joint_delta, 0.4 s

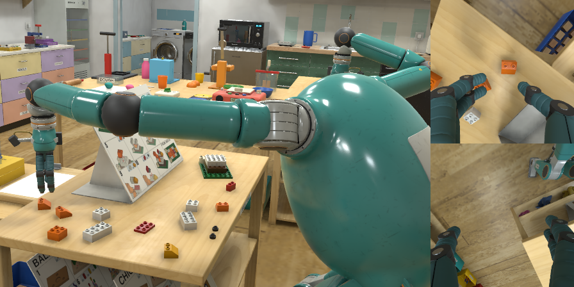R joints 129 145 -73 130 117 -107 -72, 248 -462 943, 0 1 -100, 0 100 1, 126, tips 0 -75 146, 12 74 147, -12 74 147. L joints 105 77 -70 58 -85 90 -31, 621 466 797, 0 -1 -100, 80 -60 0, 48, tips 0 33 145, 12 -32 147, -12 -32 147. Torso joints 314. Base. Camera -402 1117 1251, 58 -77 -28, -79 -61 5

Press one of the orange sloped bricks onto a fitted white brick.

R500500500500500500500500 L499451494416485484461501t500500500i500500500m500500500 B500500500
